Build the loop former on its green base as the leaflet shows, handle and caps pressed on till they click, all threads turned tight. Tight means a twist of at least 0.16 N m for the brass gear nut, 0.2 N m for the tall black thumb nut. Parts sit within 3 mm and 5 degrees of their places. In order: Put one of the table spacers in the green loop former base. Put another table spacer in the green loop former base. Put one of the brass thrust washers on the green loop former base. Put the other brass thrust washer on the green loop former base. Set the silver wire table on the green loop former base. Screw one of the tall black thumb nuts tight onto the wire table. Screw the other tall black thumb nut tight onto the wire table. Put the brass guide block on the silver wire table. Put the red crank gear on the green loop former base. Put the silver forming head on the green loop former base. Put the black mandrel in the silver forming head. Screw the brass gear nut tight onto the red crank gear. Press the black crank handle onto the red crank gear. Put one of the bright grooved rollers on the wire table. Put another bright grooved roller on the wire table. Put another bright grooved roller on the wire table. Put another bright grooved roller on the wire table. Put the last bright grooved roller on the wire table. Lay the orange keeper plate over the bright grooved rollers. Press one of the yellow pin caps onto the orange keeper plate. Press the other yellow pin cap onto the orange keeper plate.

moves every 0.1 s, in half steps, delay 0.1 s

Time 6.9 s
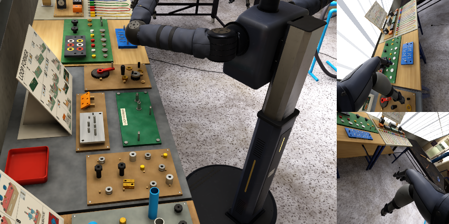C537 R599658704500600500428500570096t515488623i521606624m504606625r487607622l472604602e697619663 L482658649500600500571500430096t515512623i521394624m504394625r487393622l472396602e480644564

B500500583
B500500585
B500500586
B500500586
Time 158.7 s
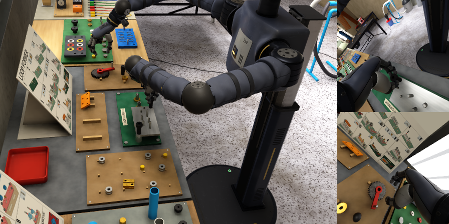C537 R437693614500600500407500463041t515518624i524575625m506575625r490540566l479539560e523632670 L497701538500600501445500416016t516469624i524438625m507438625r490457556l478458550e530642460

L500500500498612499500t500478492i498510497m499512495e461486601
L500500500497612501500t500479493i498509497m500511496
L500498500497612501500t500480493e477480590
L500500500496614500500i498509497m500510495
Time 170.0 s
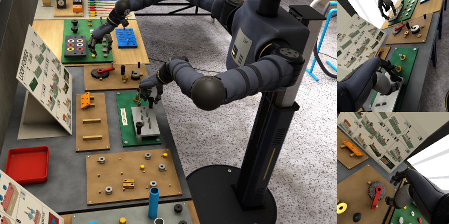C537 R436693614500600500407500463041t515518624i524575625m506575625r490540566l479539560e523631670 L497702538501600500591500458029t516475624i524431625m506431626r490460566l478461559e536632451

L501502503498388499500
L499498502497388501500e454530598
L502502501498388499500e462524595
L503502499498388499500e466488599
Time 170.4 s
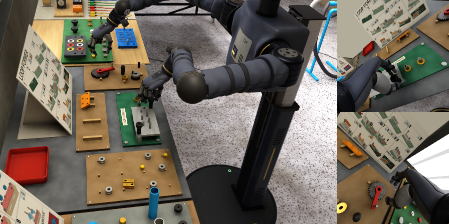C537 R436694614500600500407500463041t515518624i524575625m506575625r490540566l479539560e523632670 L497701539500600501593500537029t516475624i524431625m506431626r490460566l478461559e526638468

L503500499497388497500e472456597
L500498500496388498500e480464583
L500498500498396499500e490516559
L502500501499434497500
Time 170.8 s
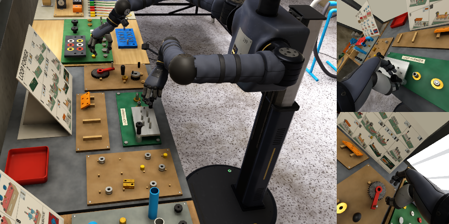C537 R436693614500600500407500463041t515518624i524575625m506575625r490540566l479539560e523632670 L497701538499600500537500593029t516475624i524431625m506431626r490460566l478461559e521634486

L503502499501474498500
L501500498500496500500
hold
Lt499496500i500504500m500505499
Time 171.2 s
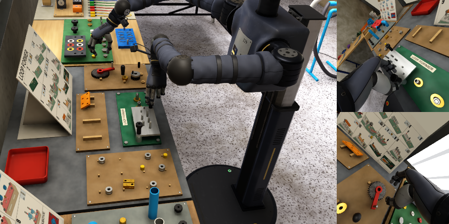C537 R436694614500600500407500463041t515518624i524575625m506575625r490540566l479539560e523632670 L497702538500600500508500600029t516475624i524431625m506431626r490460566l478461559e521638490

L500500500m500506499
L503500499t500496500i500505500m500506500
Lt500496500i499505500m500505500
L501500498500504500500t500501500i499505500m500499500
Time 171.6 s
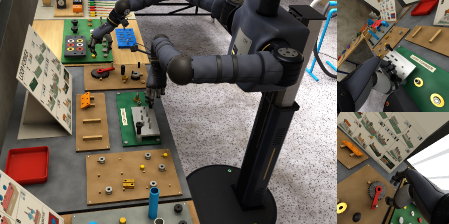C537 R436694614500600500407500463041t515518624i524575625m506575625r490540566l479539560e523632670 L497702539500600500508500600021t515472624i524435625m506436625r490460566l478461559e521638490

L500500500500522500500t500499500i499500500m500501500
L500500500500548500500t501485496i499506498m500507497r500500498l501500499e500466485
L500500500500578500500t503472490i498512496m499514494r500500497l501500497e504444476
L501498498500600500500i498513495
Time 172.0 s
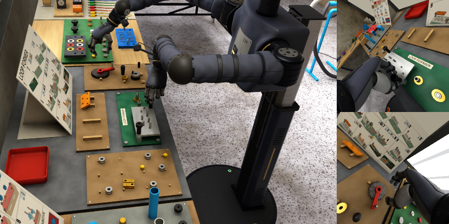C537 R436694614500600500407500463041t515518624i524575625m506575625r490540566l479539560e523632670 L497702538500600500525500597019t515471624i523437625m506437625r490460566l479461559e521635488

L501498498500610500500i498513495m500513494r500500497l501500497
L499498497500612500500t502471489i498515495m500514494r500500497l501500498
L499498497500612500500t502468486i498517494m500516493l500500498
L498498499500604500500t502464483i498518493m499517492r500500497l500500498e535476417
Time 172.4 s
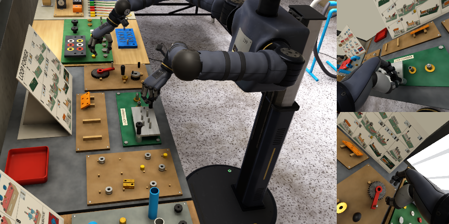C537 R437694614500600500407500463041t515518624i524575625m506575625r490540566l479539560e523632670 L497702538500600500586500552016t517470624i523438625m506439625r490460562l480461556e524626476

L498498499502566501500l500500498
L498498499502524501500t500465484r500499497l500499498
Ll500499498
L499498502500500500500
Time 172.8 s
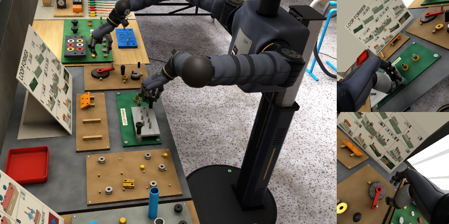C537 R437693614500600500407500463041t515518624i524575625m506575625r490540566l479539560e523632670 L497702538500600500600500504015t519469624i524438625m505440625r491460559l479461553e529623464

L500498500500508500500t498465483r499499498l500499499
L497498501501546498500
L497498501500578500500e533478449
L498498499501562503500
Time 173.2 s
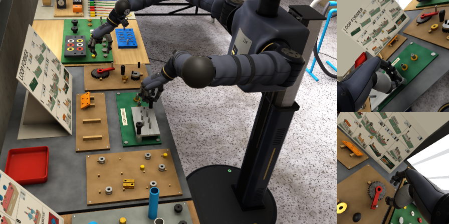C537 R436694614500600500407500463041t515518624i524575625m506575625r490540566l479539560e523632670 L497702538501600500600499491015t518469624i524438625m505440625r490459557l478459552e530623461

L498498499502526501500r500498499l500499499
hold
Lt495465484m500515493
L499498502500506500500
